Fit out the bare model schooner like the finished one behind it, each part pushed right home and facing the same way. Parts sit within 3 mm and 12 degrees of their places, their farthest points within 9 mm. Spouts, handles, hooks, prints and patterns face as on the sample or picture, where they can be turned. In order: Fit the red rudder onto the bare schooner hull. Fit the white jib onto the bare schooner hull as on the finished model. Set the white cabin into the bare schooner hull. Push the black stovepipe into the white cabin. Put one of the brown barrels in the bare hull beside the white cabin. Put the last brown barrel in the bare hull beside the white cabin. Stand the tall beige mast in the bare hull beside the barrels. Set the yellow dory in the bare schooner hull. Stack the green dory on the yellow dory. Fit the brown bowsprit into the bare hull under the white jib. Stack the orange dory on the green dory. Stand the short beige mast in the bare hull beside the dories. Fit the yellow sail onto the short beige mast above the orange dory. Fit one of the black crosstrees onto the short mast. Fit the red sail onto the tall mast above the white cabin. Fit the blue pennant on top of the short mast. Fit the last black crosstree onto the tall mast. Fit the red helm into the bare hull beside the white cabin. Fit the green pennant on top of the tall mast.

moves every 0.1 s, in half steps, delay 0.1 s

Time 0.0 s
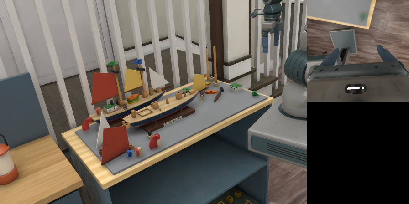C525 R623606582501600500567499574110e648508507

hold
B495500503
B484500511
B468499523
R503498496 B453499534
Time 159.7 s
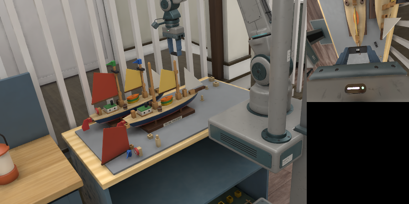C525 R513600587501600500447500585052e574509532

R495518493
R500510500500500502500
hold
hold
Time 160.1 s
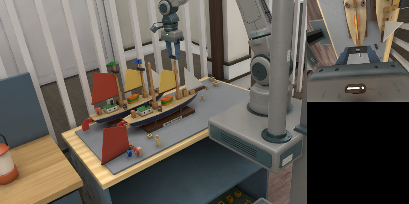C525 R512603586500600501446500584052e573509532

hold
R500506500
R500512500500500498500
R500518500
R500518500
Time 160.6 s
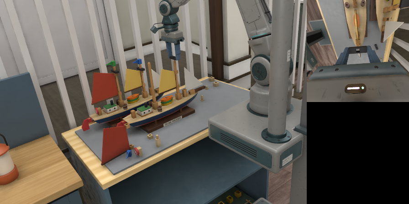C525 R512604586501600501446500584052e573510533

R502518500
R502518500
hold
hold
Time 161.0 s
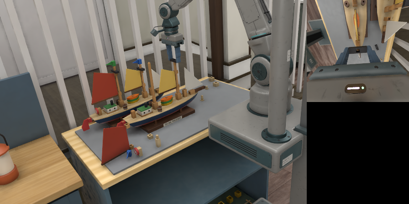C525 R512607586501600501446500584052e572510534

hold
R500518500
R500530500
R500536500
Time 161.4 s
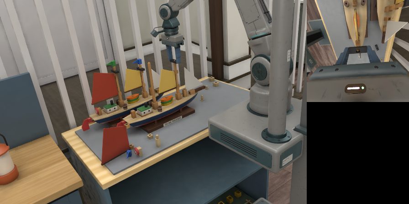C525 R512608586501600501446500584052e572510534

R500536500
R500536500
R500536500
R500532500
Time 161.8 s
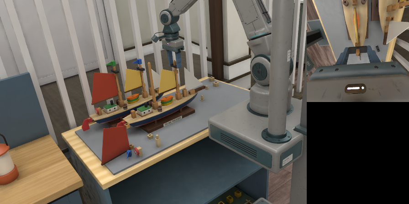C525 R512615586501600501446500584052e570512537

R500526500
R500518500
hold
hold
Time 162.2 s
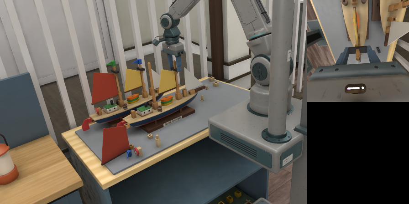C525 R512618586501600501446500584052e569513538

R502506500
R502500500498500500510
R502500500498500500509
hold
hold
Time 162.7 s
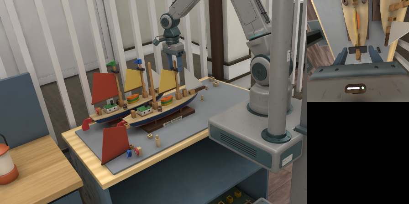C525 R512618586501600500446501584061e569513538

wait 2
R500488500
R500474500
R500450500
R501434496
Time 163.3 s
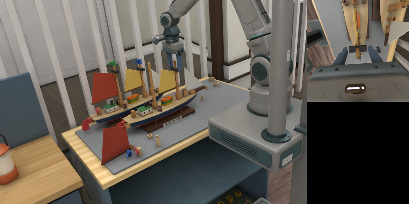C525 R512616586501600500446501584061e570512537

R500430484
R503442464500498500500
R500464435
R496484408500498500500
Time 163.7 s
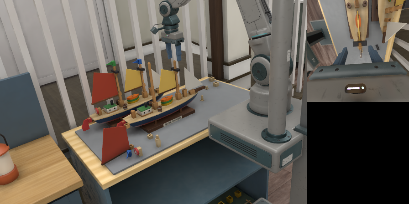C525 R512603583501600500445500584061e574509531

R484504392500498500500
R475516389500496500469
R464526393500496500500
R455530398500494500500
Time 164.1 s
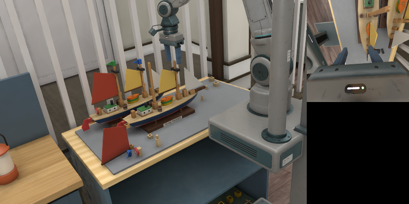C525 R510602563501600501444500583059e576505520

R446534403498494500500
R437538407498494500500
R430540414500494500500
R427542420500494500500
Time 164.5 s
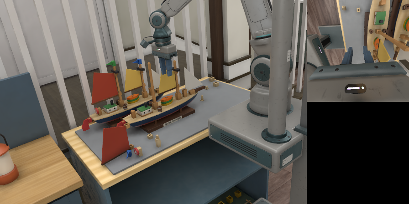C525 R499609543501600500441500581030e571506519

R422544427500494502500
R417546433500494502500
R412548440500494502500
R409550444
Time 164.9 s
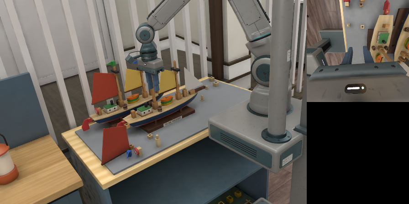C525 R484618528500600501437500578030e557511522

R410552452500496500500
R411554458500496500500
R420554468
R431552475500498502500
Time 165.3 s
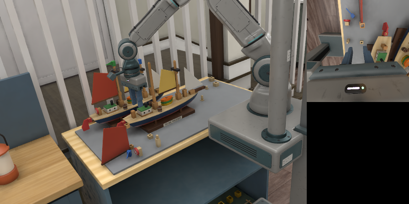C525 R466628517501600501435500576030e539522524

R452548485
R467542491
R484532498
R494522499
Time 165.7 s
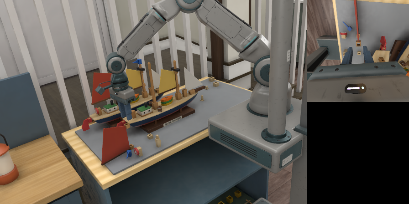C525 R455639514501600501434500575030e528532523

hold
hold
hold
R502500500
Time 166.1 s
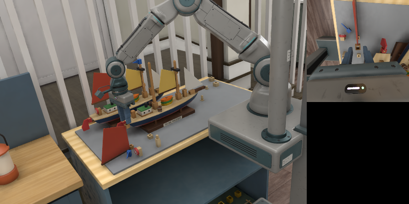C525 R454641513500600501434500575030e526533523

hold
R500502500
R500504502500502500500
R502512502
R502520500
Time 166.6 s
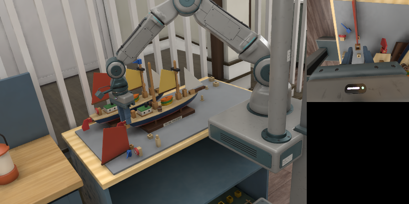C525 R454642514500600501435499576030e526534523

R502524500
R500526500
R500522500
R500516500
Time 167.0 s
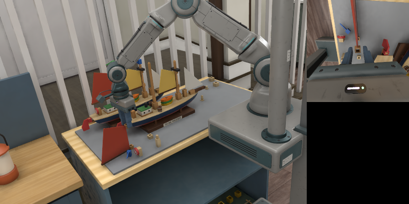C525 R454647514500600501435500576030e524535523

hold
R500502500
R500500500500500500471
hold
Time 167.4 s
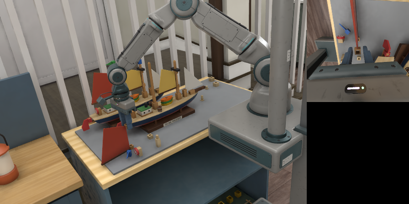C525 R454648514500600501435500576030e524537524

hold
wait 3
R500490500
R502474500
R505450507
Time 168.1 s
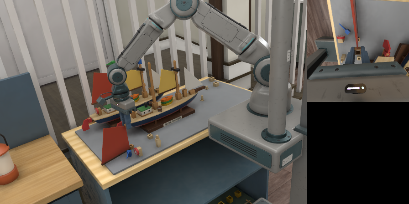C525 R454648514500600501435500576017e524536523

R509430518
R516412531500502500500
R522402540500504500500
R527398549
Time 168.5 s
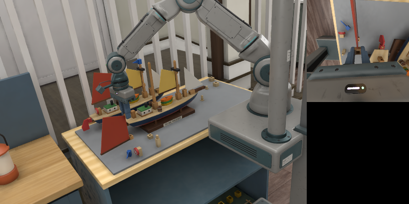C525 R455635517500600501435499576017e530530524

R531400551500504500500
R530402555500504500500
R530404557500506500500
R531404559500506500500
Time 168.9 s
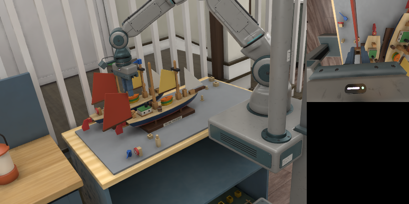C525 R461615527500600501437499578017e542521526

R533406560500506500500
R535408562500504500500
R533408564500504500500
R535410564500506500500
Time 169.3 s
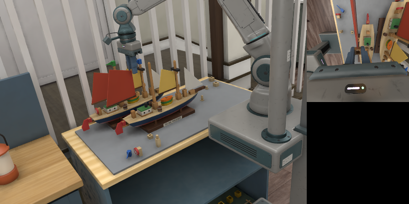C525 R468596539500600501440499580017e552515526

R534412566500506500500
R538414569500504498500
R536420568500504498500
R534432566
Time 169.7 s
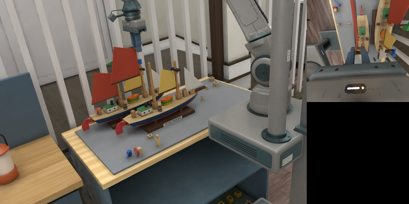C525 R475578552500600501443499582017e559512527

R533446560
R527474549
R519502535
R509518520500502500500
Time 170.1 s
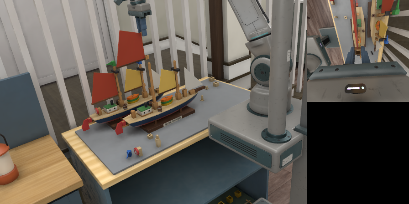C525 R482567564500600501444499583017e562511529

R503518509
hold
hold
hold
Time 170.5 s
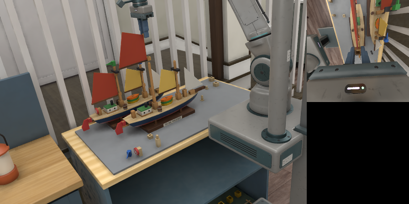C525 R483570567501600501445499583017e562512530

R502506500
R502512500
R500516500
R500518500
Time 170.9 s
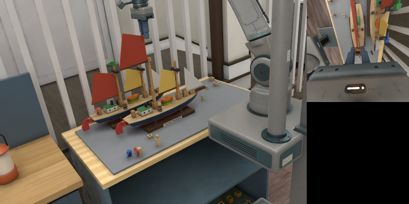C525 R483572567501600501445499583017e563512530

R500520500
R500516500
R500512500
hold
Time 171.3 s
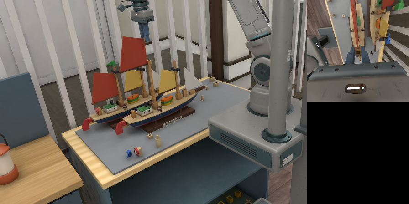C525 R483574567500600501445499583017e563512530

hold
hold
R502512500
R502522498
R500528498
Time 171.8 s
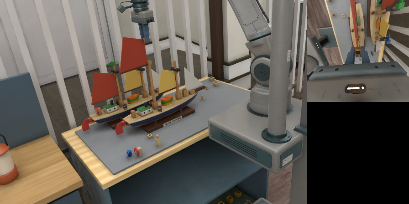C525 R483575567500600501445499583017e563512530

R500532500
R500540500
R500548500
R500554500
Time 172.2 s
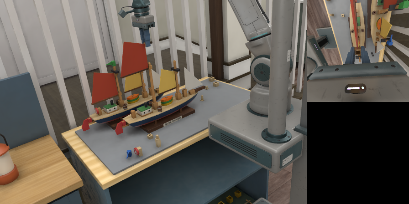C525 R483581567500600501445499583017e562512530

R500554500
R500554500
R502556500
R502556500
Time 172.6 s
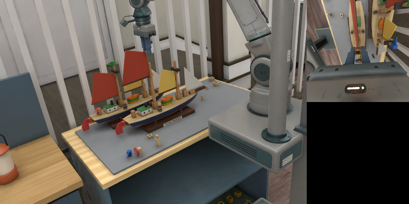C525 R483590567500600501445499583017e561513531

R500556500
R500554500
R500554500
R500556500
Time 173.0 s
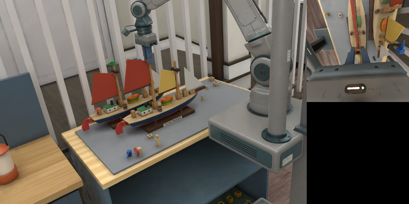C525 R483600567500600501445499583017e560514533

R500556500
R500556500
R500554500
R500544500
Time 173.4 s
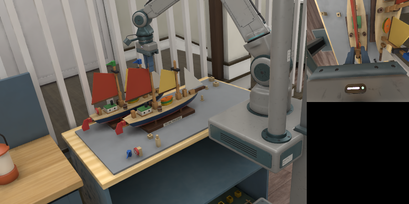C525 R483610567500600501445499583017e557516535

R500532500
R500518500
hold
hold
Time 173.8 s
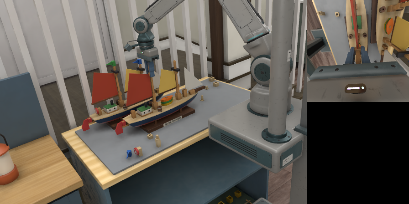C525 R483615567500600501445499583017e556517537

R500506500
R502502500500502500510
R502500500500502500509
hold
hold
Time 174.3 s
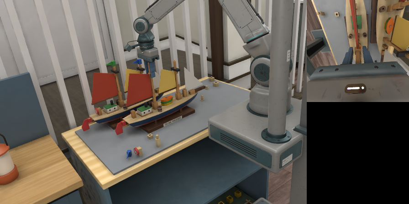C525 R483615567500600501446499584026e556517536

hold
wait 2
R500490500
R500476500
R500452500
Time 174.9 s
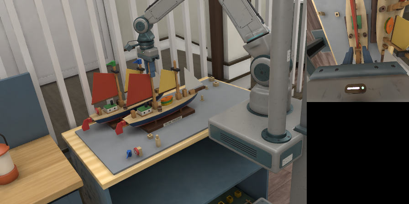C525 R483614567500600501446499584026e556517536

R500432500
R500414500
R500406500
R499410496
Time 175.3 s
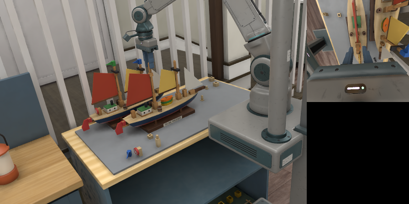C525 R483602567500600501446499584026e559514533

R496426489500498500500
R486462470500494500500
R478498448500492500500
R470532429500488500500
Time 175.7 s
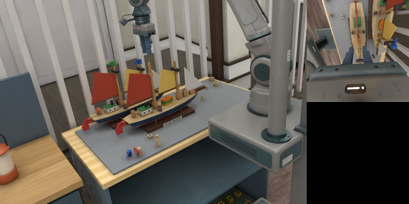C525 R482587564500600501444499583026e562512530

R466552420500486500493
R464566418498482500500
R464570418498480500500
R466574420500474500500
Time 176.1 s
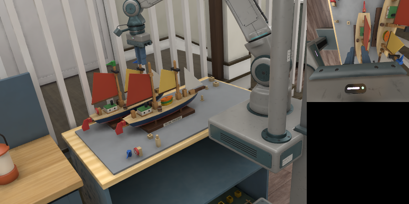C525 R475596549500600501437499577019e557513528

R468574420500472500500
R469576424500468500500
R469578426500468500500
R469580426500466500500
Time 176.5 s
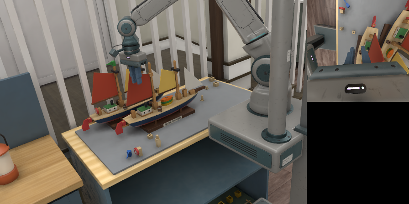C525 R468611533500600501423500564019e549517527

R469580426498466500500
R468580428498466500500
R470582431500468502500
R470584431500472502500
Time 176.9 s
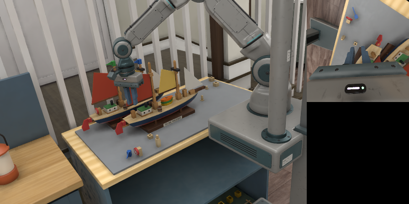C525 R462628518501600500410501544019e537525527

R472586433500474500500
R471586437500478500500
R475586441500482502500
R479580450500486502500
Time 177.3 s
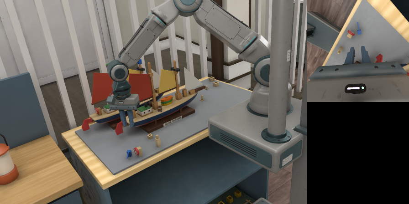C525 R456645505501600501404500526019e525535523

R484574461500490500500
R488560474500492500500
R495550483
R497534493500496502500
